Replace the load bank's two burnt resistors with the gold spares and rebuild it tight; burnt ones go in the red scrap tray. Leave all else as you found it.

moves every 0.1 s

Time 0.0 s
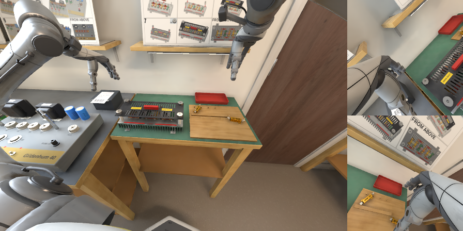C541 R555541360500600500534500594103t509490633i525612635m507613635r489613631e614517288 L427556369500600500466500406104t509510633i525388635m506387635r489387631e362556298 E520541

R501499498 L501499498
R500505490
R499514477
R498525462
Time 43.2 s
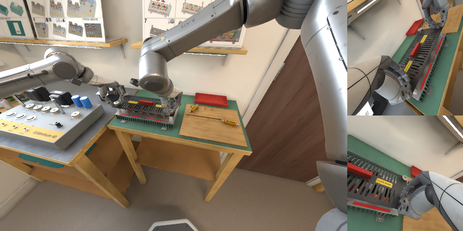C541 R497582351500600500549500587017t516535634i526568636m507569635r489545562e562490317 L429582366500600499426499433018t516465634i526431635m507430635r489455562e359541280 E495541

R502499499500441501500t501517495r500501499e561510498 L502499499501449500500t501486496r499499499
R502499499500442501500t501517494r500502499 L502499499501446500500t501486496r499498499
R502499499500447501500t500513496i498493498m500494498r500501499 L502499499501448501500t500490497i499505499m500504499r500499500
R502498499500465501500t500504499i499498499m500498499r500499500 L502498500501465501500t500497499i500502499m500502499r501501500
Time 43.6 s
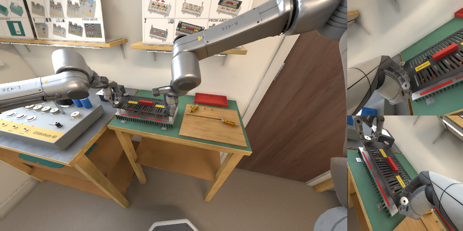C541 R497582350501600500461500592017t516535634i526568636m507569635r489547560e585495316 L430582366501600500499500400018t516465634i526431635m507430635r489453560e361541283 E495541

R501498500500489502500t500499500i500501500m500500499 L501498500501488501500t500501500i500499500m500500499
R500497499500520501500m500501500e481490500 L499497499500519501500m500499500
R499497498500544501500m500501500 L499497498499543501500m500499500
R498497498500556500500t500499500i500501500m500501500e439478502 L498497498500554500500t500500499i500499500m500499500
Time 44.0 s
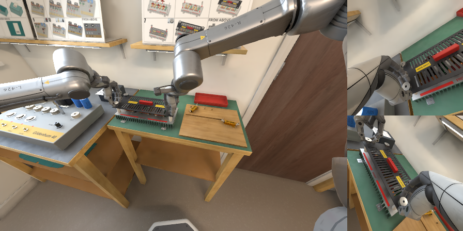C541 R497582350499600500477500597021t516533634i526570636m507571635r489545561e581493315 L430581366499600499483499401021t516467634i526430635m507428635r490455560e359541281 E495541

R499499500500559499500t500497500i500503500m500503500 L498498500501553499500t500502500i500497500m500498500
R501499500500560499500t499496500i500505500m500504500 L500498501501551499500m500498500
R502500500500560499500i500503500m500503500r500500501e442502505 L501499501500551500500
R501500500500560499500t500498500m500501500r500499505 L501499500500554500500t500503500r500501505
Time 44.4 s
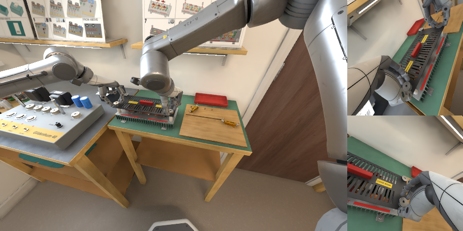C541 R497582351499600500557501582029t515529634i526575636m507575635r489545561e558490317 L429582367499600500421500438026t515468634i526427635m507426635r490455560e360541281 E495541

R500501500500559499500t500503500i499496500m500498500r500498511 L501499500500557499500t500500501i499501500m500501500r500502511
R500502499500560499500t501506500i499493500m500495500 L502500500499559499500t501496500i499504500m500504500
R501502499500556499500i499493500m500495500r500500505e473523511 L503500500499556500500t501496500i500504500m500504500
R502501499500536499500t501505500i500498500m500495500 L503499499499536500500t501495500i500504500m500504500
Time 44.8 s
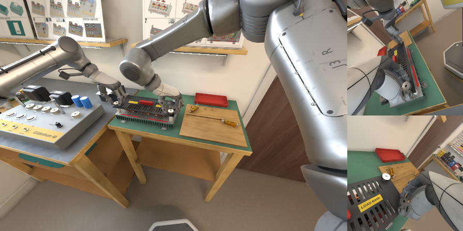C542 R497582351500600501599500515021t516533635i526570636m507571636r489543571e544496320 L429582367500600501401500513022t516467634i526429635m507429635r490457571e370547295 E495541

R502500498500515500500t500499500m500494500 L502498498499515500500t500501500i500499500m500504500
Rt500504499i500496499m500498499 Li500499500m500504500
Rt501512497i499492498m499496498r500500498 Lt501495499i500503500m500501500
R500499499500496500500t501514496i499491498r500500497 L501499499500496501500t501489497i499506499m500502498r500499497
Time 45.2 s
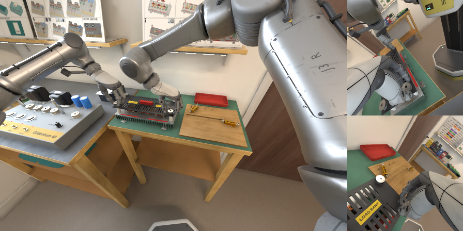C541 R497582351500600501600500501019t516533635i526569636m507569635r489544571e543498321 L429582367501600500403501526021t515468634i526430636m507431636r490457571e373547299 E495541

R501499499500477500500t501514496m500496498r500500497 L500499499500477501500t501489498r500500497e486495484
R501499499500456500500t501513496i498490497r500500497 L500499498500456501500t501490498m500503499r500500497
R501498498500444500500t501513496m500495498r500500497e524483492 L500498497501444500500t501489497i499505499m500504499r500500497
R502498498500441500500t501515496i498489497m500494498r500500497 L501499497501442500500t501489497i499507498m500507498r500500497
